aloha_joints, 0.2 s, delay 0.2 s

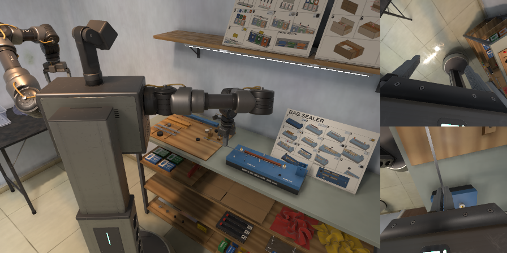R joints 84 97 -101 123 -75 -9 61, 259 -555 96, 0 0 -100, 80 -60 0, 5. L joints 136 37 -135 93 -75 34 136, 534 380 359, 0 0 -100, 0 -100 0, 110. Torso joints 806. Base. Camera -819 -331 864, 86 -2 -52, -3 -100 -1
[2.374, 0.649, -2.353, 1.624, -1.312, 0.599, 2.375, 1.00, 1.459, 1.697, -1.769, 2.147, -1.303, -0.151, 1.068, 0.04, 0.806, 0.000, 0.000, 0.000]

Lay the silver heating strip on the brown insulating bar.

[2.374, 0.648, -2.352, 1.623, -1.313, 0.599, 2.374, 1.00, 1.332, 1.861, -1.660, 1.937, -1.248, -0.053, 0.721, 0.06, 0.805, 0.000, 0.000, -0.001]
